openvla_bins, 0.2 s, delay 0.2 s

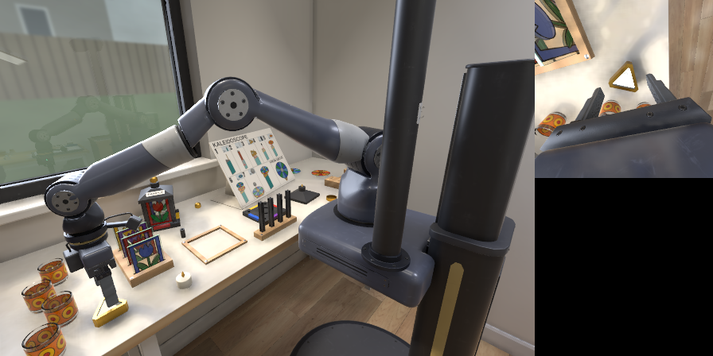R -350 240 542, 5 94 33, 71 20 -67, 78. Base. Camera 451, -5 -94 -33

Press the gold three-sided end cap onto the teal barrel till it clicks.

127 130 129 128 128 128 181 128 128 128
